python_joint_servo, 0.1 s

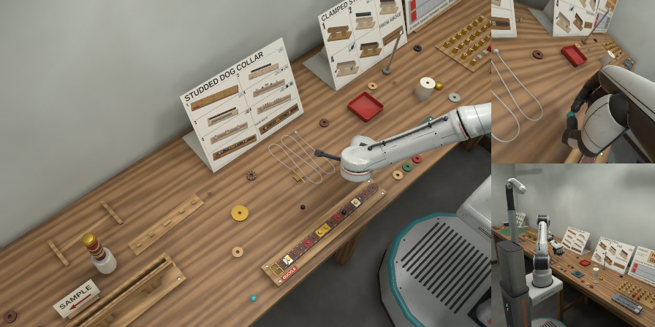R joints -50 36 91 -63 94 107, 512 325 59, 3 -6 -100, 34 -94 6, 2, tips 24 50 155, 26 82 157, 9 64 90, -14 60 81, -31 59 73. Torso joints 513. Base. Camera 147 1127 1361, 40 -36 -85, -67 -74 0
arm.servo_j([-0.878, 0.631, 1.581, -1.107, 1.645, 1.870])
arm.gripper.move(0.002)
arm.move_thumb(0.024, 0.050, 0.155)
arm.move_index(0.026, 0.082, 0.157)
arm.move_middle(0.009, 0.064, 0.090)
arm.move_ring(-0.014, 0.060, 0.081)
arm.move_little(-0.031, 0.059, 0.073)
torso.move(0.513)
base.move(0.000, 0.000, 0.000)

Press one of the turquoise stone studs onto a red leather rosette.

arm.servo_j([-0.925, 0.570, 1.650, -1.130, 1.558, 1.826])
arm.gripper.move(0.000)
arm.move_thumb(0.025, 0.056, 0.152)
arm.move_index(0.027, 0.076, 0.154)
arm.move_ring(-0.015, 0.061, 0.079)
arm.move_little(-0.030, 0.059, 0.073)
